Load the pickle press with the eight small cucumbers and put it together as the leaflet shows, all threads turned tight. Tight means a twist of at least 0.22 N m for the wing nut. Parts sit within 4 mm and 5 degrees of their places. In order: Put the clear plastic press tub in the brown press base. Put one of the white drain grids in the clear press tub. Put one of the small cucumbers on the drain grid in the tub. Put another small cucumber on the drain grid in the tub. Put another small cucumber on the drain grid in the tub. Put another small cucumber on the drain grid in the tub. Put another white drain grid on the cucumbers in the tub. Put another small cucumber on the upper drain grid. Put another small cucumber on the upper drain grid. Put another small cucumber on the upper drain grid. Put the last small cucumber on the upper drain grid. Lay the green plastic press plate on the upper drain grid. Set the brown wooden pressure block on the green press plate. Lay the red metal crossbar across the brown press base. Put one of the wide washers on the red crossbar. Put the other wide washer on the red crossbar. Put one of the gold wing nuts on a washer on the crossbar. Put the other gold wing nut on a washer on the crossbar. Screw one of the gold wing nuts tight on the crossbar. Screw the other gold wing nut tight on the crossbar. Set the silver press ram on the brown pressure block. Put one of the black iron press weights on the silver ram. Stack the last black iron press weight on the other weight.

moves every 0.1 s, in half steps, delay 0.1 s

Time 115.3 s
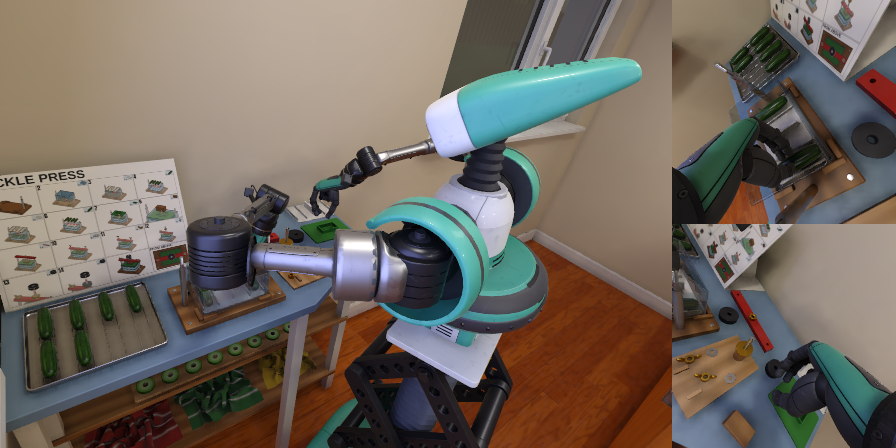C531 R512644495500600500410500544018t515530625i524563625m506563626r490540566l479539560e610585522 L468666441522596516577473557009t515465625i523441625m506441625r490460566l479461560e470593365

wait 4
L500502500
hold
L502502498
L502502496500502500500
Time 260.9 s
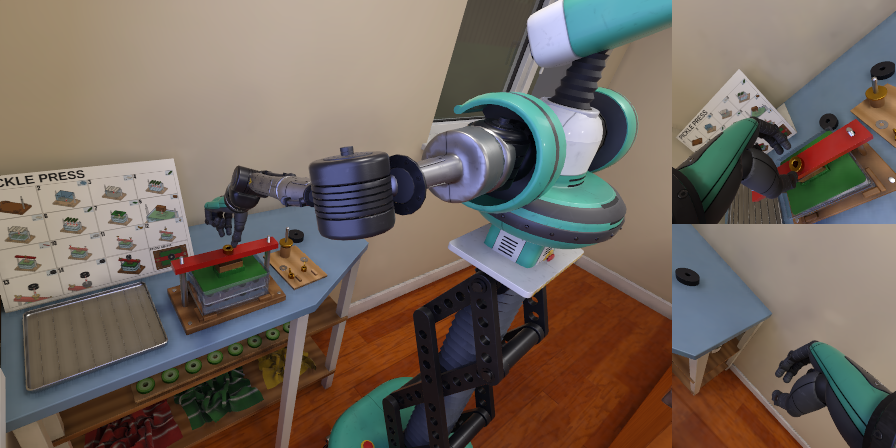C531 R585644548500600500423500564018t515530625i524563625m506563626r490540566l479539560e682558532 L458634435495600498561502421033t515477624i524429625m506429626r490459566l479461560e513553348

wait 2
Lt500501501i500498501m500501499
Lt500508502i499490502m499509494
Lt500520502i496480502m499520479
Lt501528499i496471499m500525461
Lt501526496i495476496m501517462
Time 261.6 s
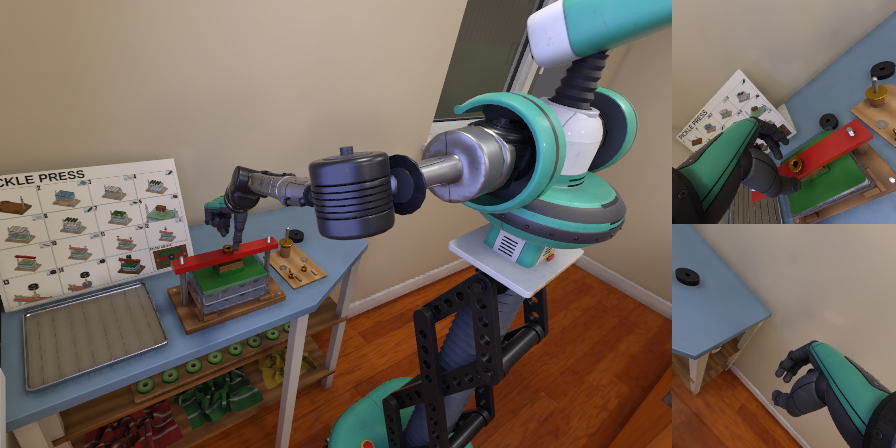C531 R585644548500600500423500564018t515530625i524563625m506563626r490540566l479539560e682558532 L458634435495600498561502421052t515496626i521408627m505450602r490459566l479461560e513553348

Li495486496
Lt500507498i496495498m501502491
Lm500500494
hold
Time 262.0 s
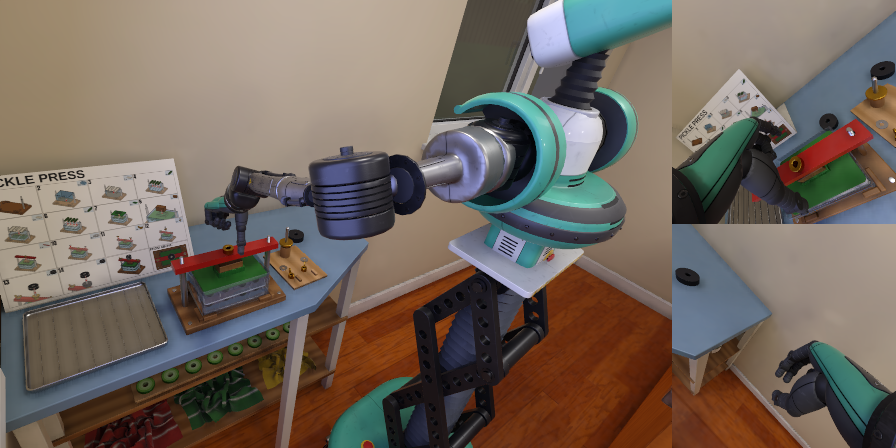C531 R585644548500600500423500564018t515530625i524563625m506563626r490540566l479539560e682558532 L458634435495600498561502421071t515512623i516395624m506457579r490459566l479461560e513553348

hold
Lm500500499
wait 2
L506482504
L514466505500498500500t500492502i500509502
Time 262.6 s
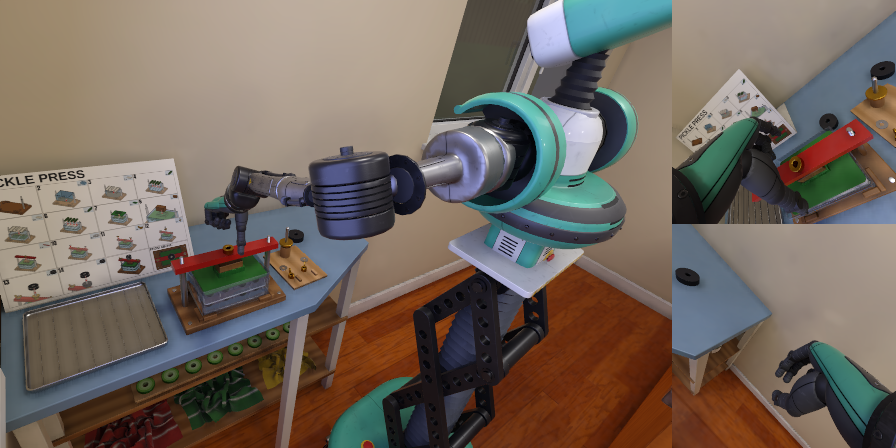C531 R585644548500600500423500564018t515530625i524563625m506563626r490540566l479539560e682558532 L458634435495600498561502421072t515512623i515394624m506457575r490459566l479461560e513553348

L525472509500486498500t500486502i500515502
L535492514500474498500t500485499i500516496
L543506520500466500500t500488495i500512491
L551512523502464500500t500490489i500511484
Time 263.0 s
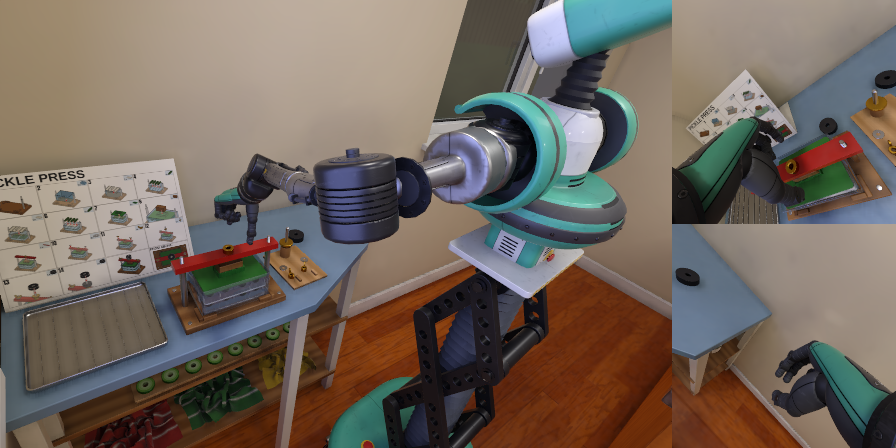C531 R585644548500600500423500564018t515530625i524563625m506563626r490540566l479539560e682558532 L464630437496600498570501429048t515497624i515412623m506457575r490459566l479461560e514552347

L555514525502464500500t501489484i501511487
L556514527502464500500t501490487i501511492
L556514527502464500500t501488492i501505497
L557516525500464498500t500495498i500503500
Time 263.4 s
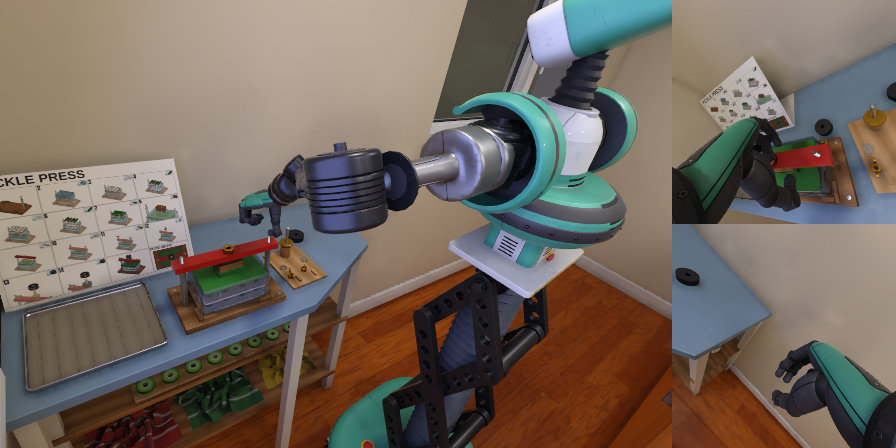C531 R585644548500600500423500564018t515530625i524563625m506563626r490540566l479539560e682558532 L477633443497600498588502453025t517482607i516427608m506457575r490459566l479461560e510553353

L553516525500464498500t500496499i500503500e463496558
L548516527500464498500t500498500e464494570
L538512530502464500500e466494576
L534516528502464498500t500501500i500502499m500500499r500500499
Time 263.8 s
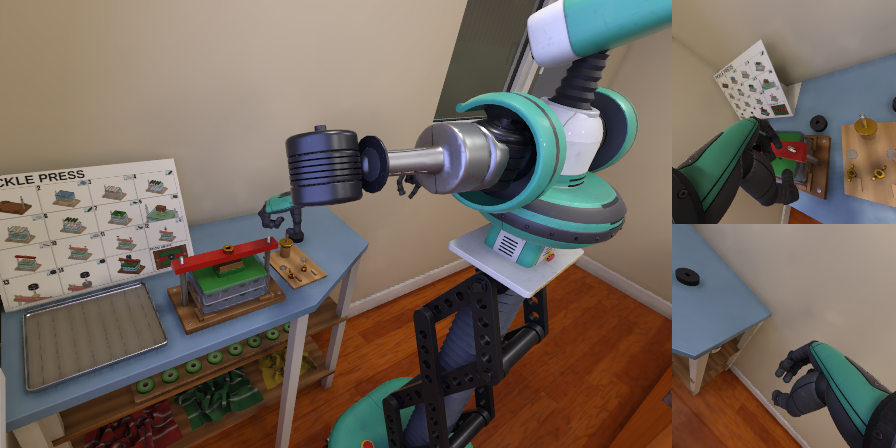C531 R585644548500600500423500564018t515530625i524563625m506563626r490540566l479539560e682558532 L487636448498600498597501475019t517477606i517429608m506457575r490459566l479461560e504552363

L522514531502464500500t500498499i501504498m500500497r500500498l500499498
L514516531500464500500t500499500i500499500m500500499r500501500l500499500
R500500500 L508516534500464498500m500500501
L504514536502464498500r500500501l500500501
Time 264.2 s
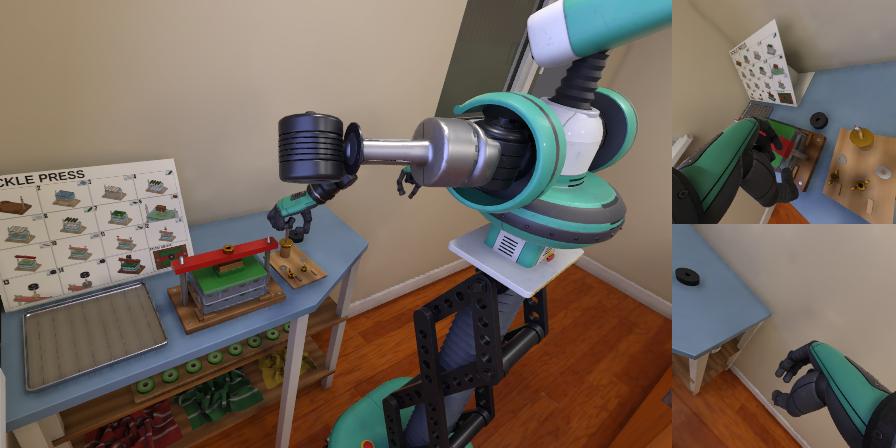C531 R585644548500600500423500564018t515530625i524563625m506563626r490540566l479539560e682558532 L491640454499600498600501502017t517476606i517431607m506457573r490460565l479461559e499553379

L500514534502464500500
L494514534500464500500e498508568
L492516534500464500500
L490516533502464500500
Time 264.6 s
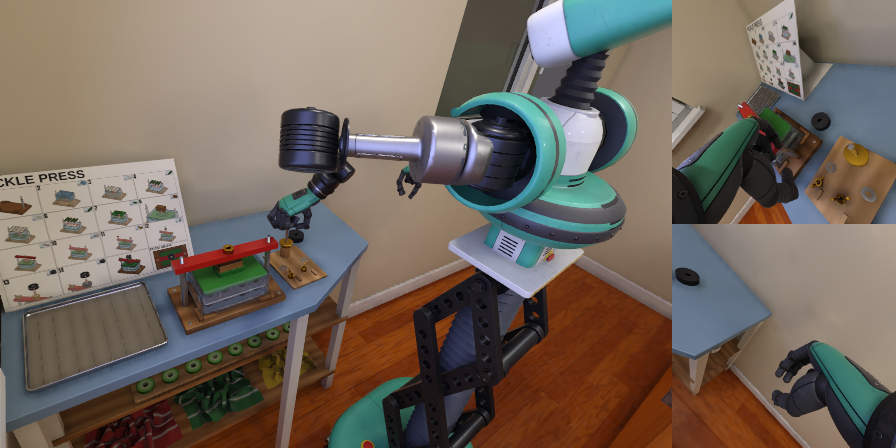C531 R585644548500600500423500564018t515530625i524563625m506563626r490540566l479539560e681558532 L491643462500600499596501529018t517476606i517429607m506457574r490460566l478461560e498555394

L492518529502466500500
L491520527502466500500
L493522522500464500500
L495528518500466500500
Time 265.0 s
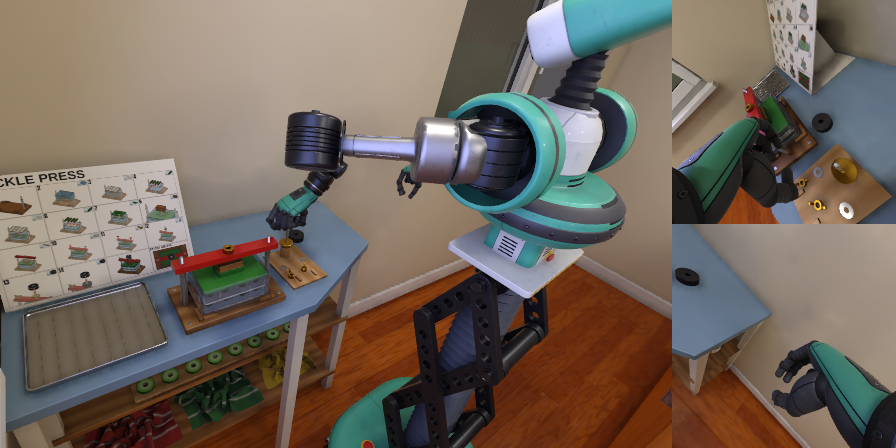C531 R585644548500600500423500564018t515530625i524563625m506563626r490540566l479539560e682558532 L489647468500600500585500553018t517476606i517429607m506457574r490460566l478461560e499560405

L499548516500480500500
L501570514e518534537
L504582504e518536529
L508582494502500502500e517538519
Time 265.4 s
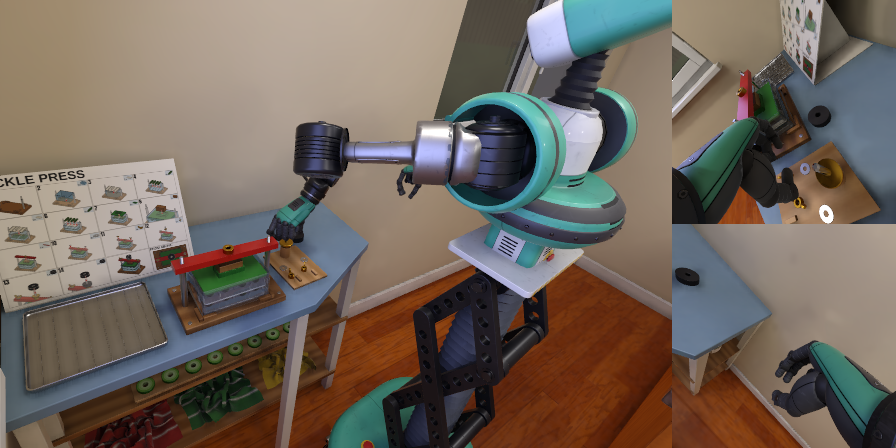C531 R585644548500600500423500564018t515530625i524563625m506563626r490540566l479539560e682558532 L489659471500600499577500564018t517476606i517429607m506457574r490460566l478461560e503567414

L509568487
L506546492
L504526496
hold
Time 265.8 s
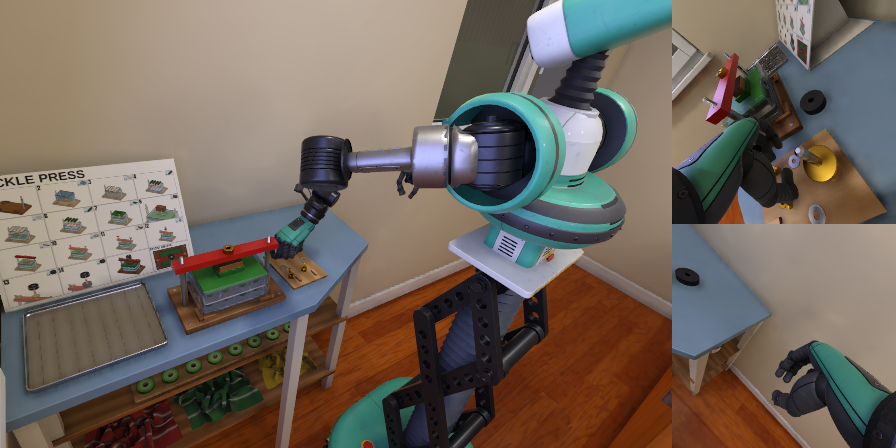C531 R585644548500600500423500564018t515530625i524563625m506563626r490540566l479539560e682558532 L490673470500600500577500564018t517476606i517429607m506457574r490460566l478461560e506574418

hold
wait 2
L504504502504500494500t500501500
L506508504509500487500
L510512505515500483500
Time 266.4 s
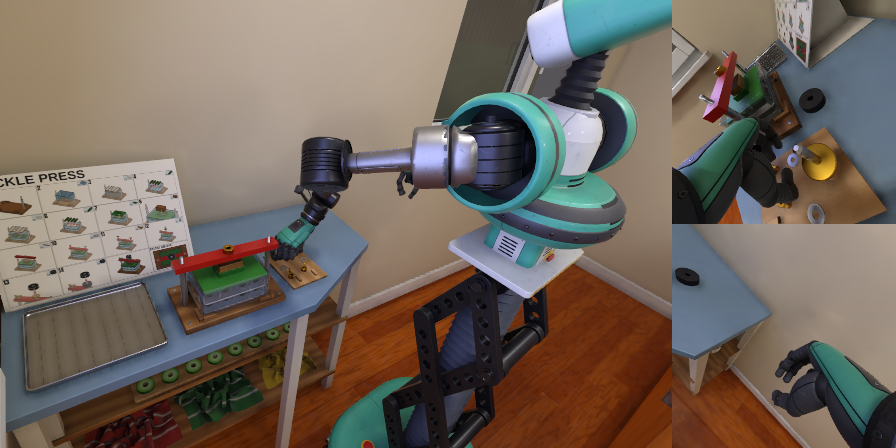C531 R585644548500600500423500564018t515530625i524563625m506563626r490540566l479539560e682558532 L491673470501600501577498564019t517476606i517429607m506457574r490460566l478461560e506574417

L512516507519500479500t500501500
L512518507517500479500
L508516506511500485500
L504520502506500492500
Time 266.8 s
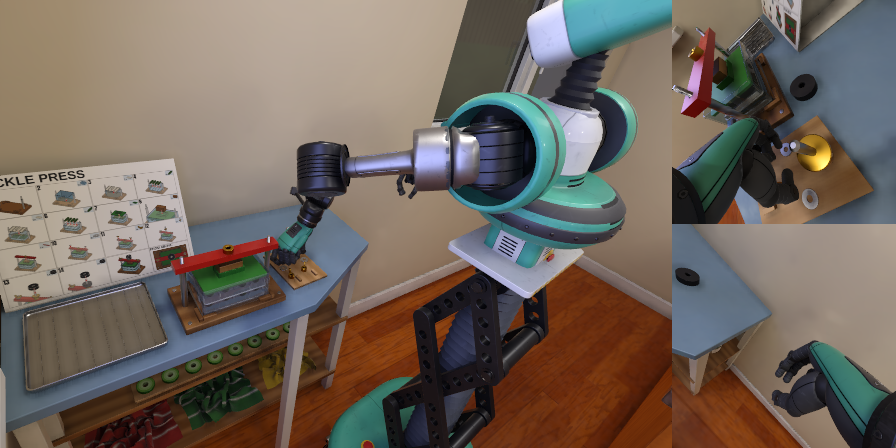C531 R585644548500600500423500564018t515530625i524563625m506563626r490540566l479539560e682558532 L494677472515598513576480562020t517478606i517429607m506457574r490460566l478461560e505575412

L502520502
L502516502
L500508500
Li500498501
